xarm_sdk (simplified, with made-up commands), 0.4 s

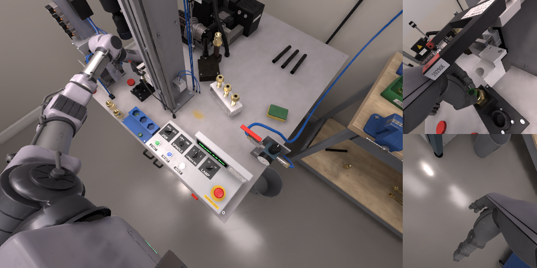R 8 -414 589, -67 -19 -71, 73 -5 -68, 96, tips 15 -12 123, 26 106 124, 5 106 125, -16 106 122, -40 102 103. L 483 650 967, 0 -1 -100, -96 28 0, 14, tips 14 -30 125, 21 -59 126, 5 -59 125, -12 -42 56, -28 -39 51. Base. Head 40 68. Camera 204 36 1635, 29 24 -93, 64 -77 0
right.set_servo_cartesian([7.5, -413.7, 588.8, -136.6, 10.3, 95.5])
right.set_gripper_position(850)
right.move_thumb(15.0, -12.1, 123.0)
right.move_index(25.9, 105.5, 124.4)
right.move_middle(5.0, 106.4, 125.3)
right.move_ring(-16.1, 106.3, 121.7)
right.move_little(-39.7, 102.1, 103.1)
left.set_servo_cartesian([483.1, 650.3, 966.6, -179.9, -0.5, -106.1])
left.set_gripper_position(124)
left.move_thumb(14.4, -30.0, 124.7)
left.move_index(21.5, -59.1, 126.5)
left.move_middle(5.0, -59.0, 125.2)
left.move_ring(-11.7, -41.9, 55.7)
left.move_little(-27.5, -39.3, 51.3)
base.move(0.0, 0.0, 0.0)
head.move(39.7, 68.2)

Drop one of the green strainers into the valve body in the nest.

right.set_servo_cartesian([7.4, -413.5, 588.8, -136.6, 10.2, 95.5])
right.move_thumb(15.0, -12.0, 123.1)
right.move_index(25.9, 105.4, 124.4)
right.move_middle(5.0, 106.3, 125.3)
right.move_ring(-16.1, 106.2, 121.8)
right.move_little(-39.7, 102.0, 103.2)
left.set_servo_cartesian([483.0, 650.5, 962.4, -180.1, -0.3, -106.0])
left.set_gripper_position(2)
left.move_thumb(15.9, -41.9, 121.4)
left.move_index(20.5, -50.1, 123.4)
left.move_middle(5.0, -55.1, 123.2)
left.move_ring(-11.6, -41.9, 55.6)
left.move_little(-27.3, -39.3, 51.2)
head.move(39.5, 68.1)
